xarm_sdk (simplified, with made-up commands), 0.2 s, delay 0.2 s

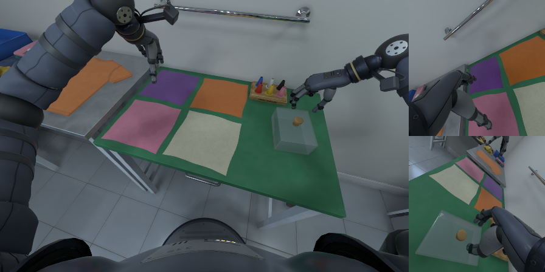R 513 -358 901, 0 0 -100, 37 93 0, 52, tips 15 13 125, 24 80 125, 6 81 125, -10 41 66, -22 40 59. L 600 146 994, 0 0 -100, -100 0 0, 96, tips 15 12 123, 21 -106 124, 4 -106 125, -13 -107 122, -28 -104 102. Base. Head -1 54. Camera 124 -1 1269, 59 -1 -81, -2 -100 0
right.set_servo_cartesian([512.8, -357.8, 901.4, 179.8, 0.2, 158.1])
right.set_gripper_position(460)
right.move_thumb(15.0, 13.3, 124.5)
right.move_index(24.1, 79.9, 125.0)
right.move_middle(6.1, 80.6, 125.0)
right.move_ring(-9.6, 40.6, 65.9)
right.move_little(-21.6, 39.5, 59.0)
left.set_servo_cartesian([599.8, 146.2, 994.4, 179.9, 0.0, -90.0])
left.set_gripper_position(850)
left.move_thumb(15.1, 12.0, 123.1)
left.move_index(21.1, -105.7, 124.2)
left.move_middle(4.0, -106.2, 125.3)
left.move_ring(-12.5, -106.9, 121.5)
left.move_little(-28.1, -104.4, 102.2)
base.move(0.0, 0.0, 0.0)
head.move(-1.0, 53.8)

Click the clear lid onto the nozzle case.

right.set_servo_cartesian([497.9, -355.6, 884.4, 179.9, 0.0, 160.6])
right.set_gripper_position(458)
right.move_index(24.0, 80.0, 125.0)
right.move_ring(-9.6, 40.5, 65.3)
right.move_little(-21.7, 39.6, 59.0)
left.set_servo_cartesian([600.1, 146.5, 994.2, 179.9, 0.0, -90.0])
base.move(0.1, 0.0, 0.0)
